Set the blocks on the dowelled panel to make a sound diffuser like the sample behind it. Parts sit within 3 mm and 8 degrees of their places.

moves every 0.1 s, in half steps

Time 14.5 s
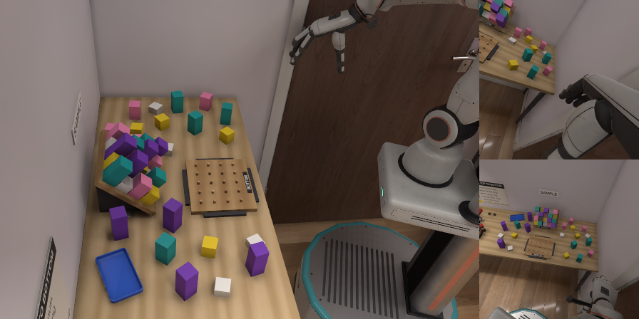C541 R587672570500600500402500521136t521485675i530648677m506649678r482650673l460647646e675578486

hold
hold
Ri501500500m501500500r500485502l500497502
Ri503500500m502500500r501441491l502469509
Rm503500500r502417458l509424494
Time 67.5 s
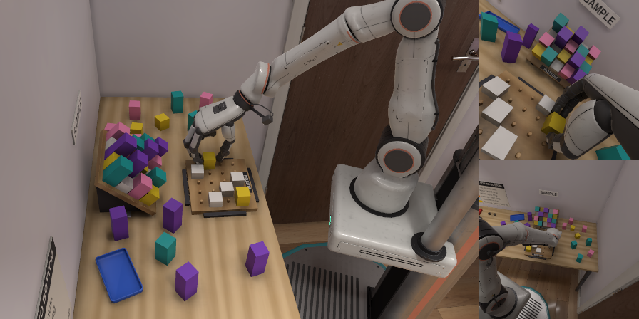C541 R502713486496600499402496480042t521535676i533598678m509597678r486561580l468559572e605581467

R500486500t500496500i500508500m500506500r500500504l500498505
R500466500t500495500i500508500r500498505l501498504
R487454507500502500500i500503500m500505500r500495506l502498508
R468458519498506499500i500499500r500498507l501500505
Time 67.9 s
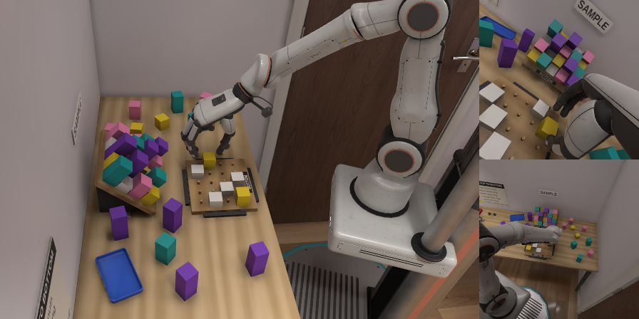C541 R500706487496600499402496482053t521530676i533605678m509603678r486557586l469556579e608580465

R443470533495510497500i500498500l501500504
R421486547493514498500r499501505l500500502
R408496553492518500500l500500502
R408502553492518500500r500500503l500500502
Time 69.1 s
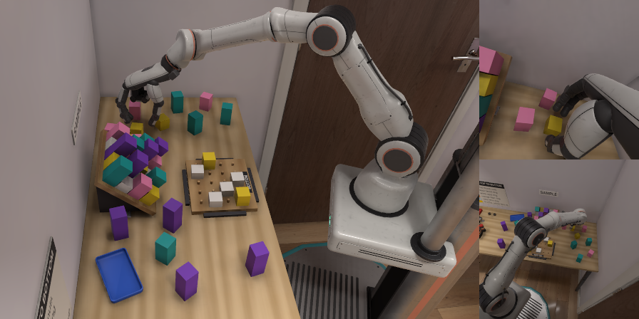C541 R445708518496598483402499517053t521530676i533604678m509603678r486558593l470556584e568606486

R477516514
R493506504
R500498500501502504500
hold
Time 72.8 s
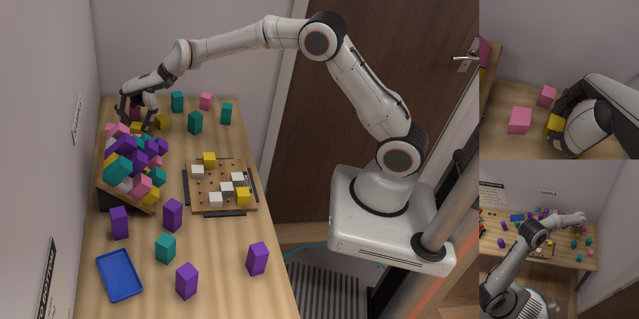C541 R442714519494598484402497520030t522539676i533590678m509592677r486559581l469559573e564610487

R512454497
R534448489500496500500
R563452480500492500500
R585462470500492500500
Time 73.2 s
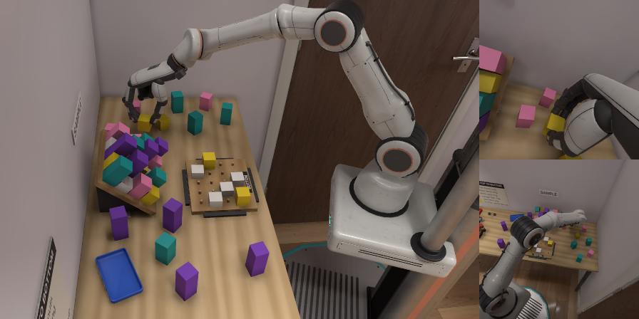C541 R452704516493599484402496517030t522539676i533590678m509592677r486560580l469560572e572602484

R594474463498490499500
R596486457498488499500
R597492452499488498500
R596492448499488496500
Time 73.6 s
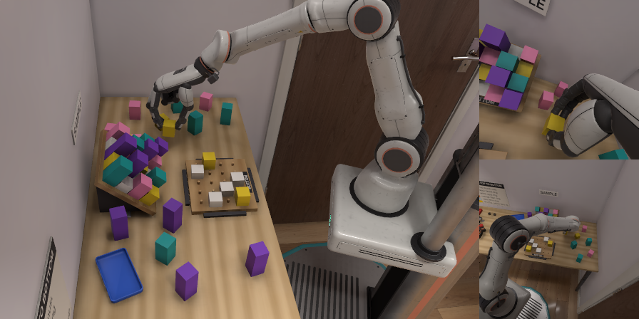C541 R472701506494599484401495509030t522539676i533590678m509592677r486560580l469560572e587590478

R593492445497488497500
R588494440497488497500
R589494436499488496500
R584492433499488496500
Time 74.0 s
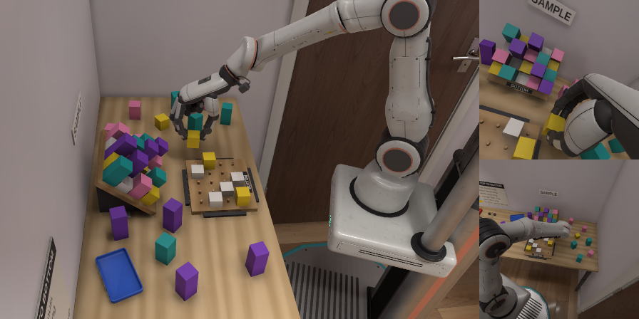C541 R491700493496599484400496502030t522539676i533590678m509592677r486560580l469560572e601582470

R583492429497488497500
R577494424497488497500
R575498421497488497500
R567508425499490498500
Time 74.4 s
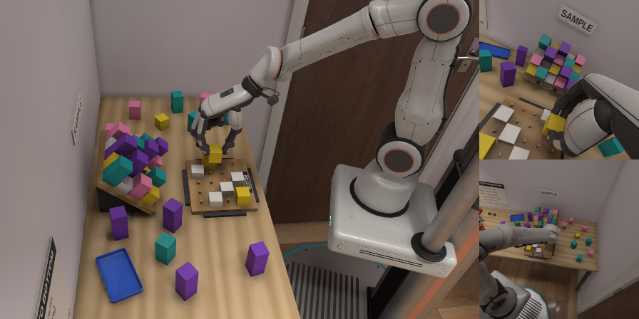C541 R508699477497599483400496494030t522539676i533590678m509592677r486560580l469560572e616578461

R557518434499492498500
R536526456497494497500
R517530479497496497500
R505522495
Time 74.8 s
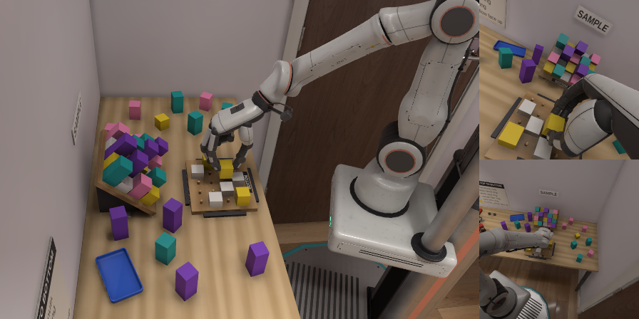C541 R514705469499599483400497491030t522539676i533590678m509592677r486560580l469560572e622578459

Rt502532490r499501499
hold
hold
R501500502
R499502502
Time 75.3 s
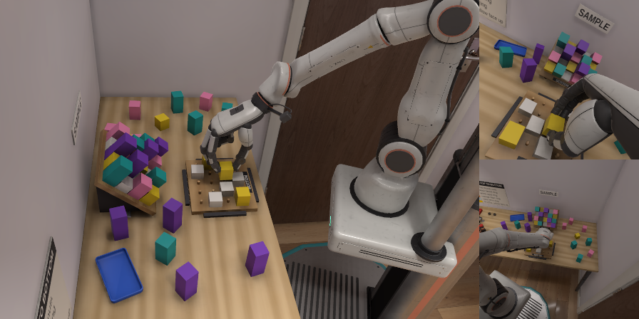C541 R514705469499598483400498490030t521539676i533590678m509592677r485561579l469560572e621578459

R501506502
R502510501
R502518499
R502526499t502524493i498488496m499489496
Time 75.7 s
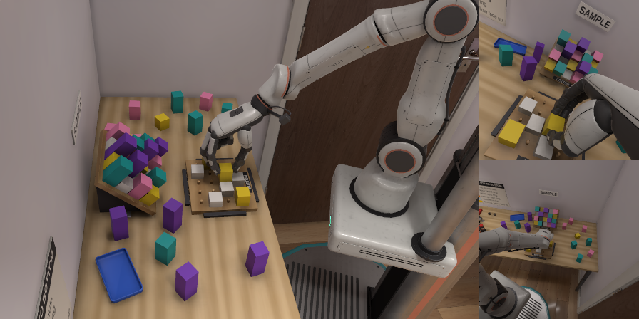C541 R514708469499598482400498490030t521539676i533590678m509592677r485561579l469560572e618578460

R504526499t500508498i499496499m500496499
R502520501t500499500i500501500m500501500
R502510501
hold
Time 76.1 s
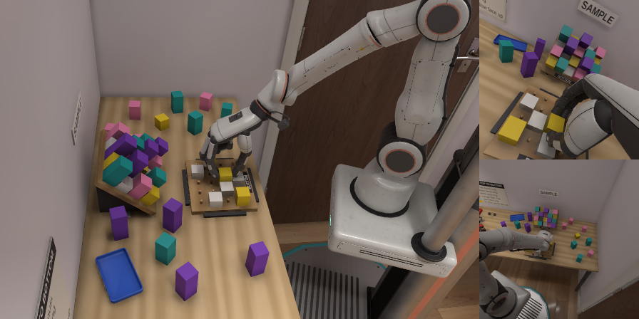C541 R514711469500598482400498491034t522538676i534592678m509594678r485561579l469560572e615578461

hold
R503506497499500504500
R503506497500500506500
hold
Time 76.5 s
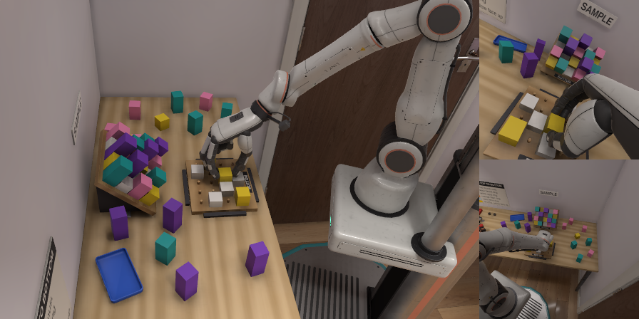C541 R514711469498598483401496491034t521538676i534592678m509594678r485561579l469560572e616578461

Rt500502500i500498500r501496514l501496513
Rt501506499i500496499m500497499r500497512l501496510
Rt501510499i499495499m500496499r500500504l501499503
Rt501507499i499496499m500497499r500500497l501501498
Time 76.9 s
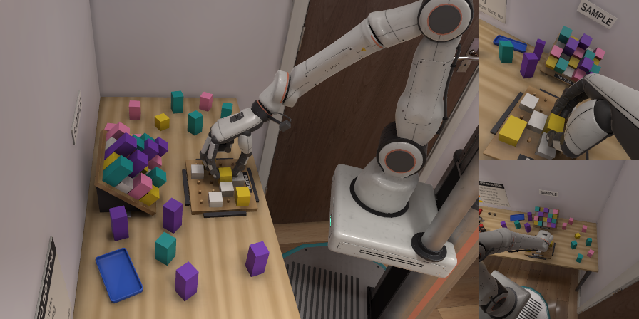C541 R515711469498598483400496491033t521539676i534591678m509593678r486558590l469556581e616578461

R501506498t500502500i500499500m500499500r500500498l500500498
R501504498t500499500i500501500m500501500r500499500l500499501
Rt500498500i500502500m500502500
R502504499t500497500i500502500m500503500
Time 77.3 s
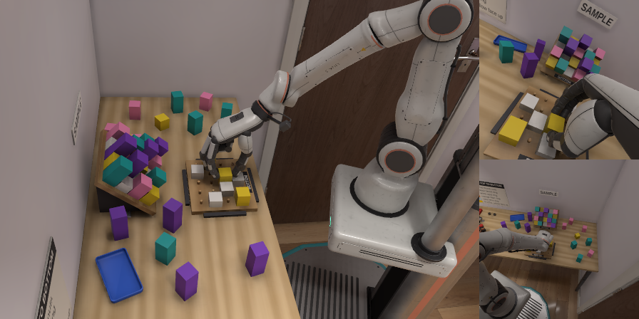C541 R514711469498598483401496491035t521538676i534593678m509595678r486557588l469556580e616578461

Rt500497500i500502500
Rt500497500
R502502499t500495501i500502500m500502500
R502496499t500493501i500502500m500502500
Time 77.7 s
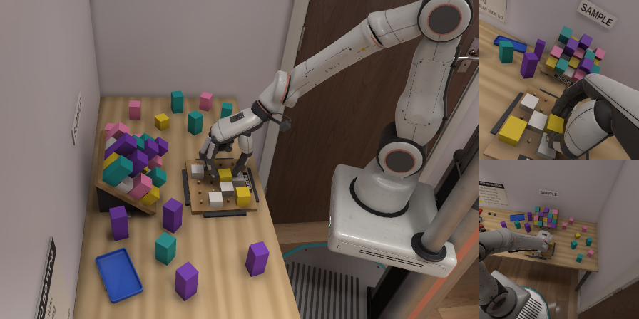C541 R514711469498598483401496491038t521537676i534595678m509597678r486557588l469556580e616578461

R502492499t501493501i500502500
hold
Rt500501500i500503500r500500503l501500502
Rt500503500m500501500
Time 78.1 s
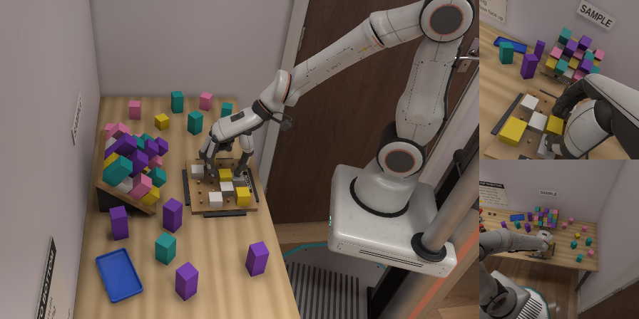C541 R515711469497598482401496491046t522531677i534598678m509599678r486557589l469556580e617578461

Rr500500503l501500503
R502494499t500501500i500501500r500500503l500500503
R502472499r500500503
R501448502
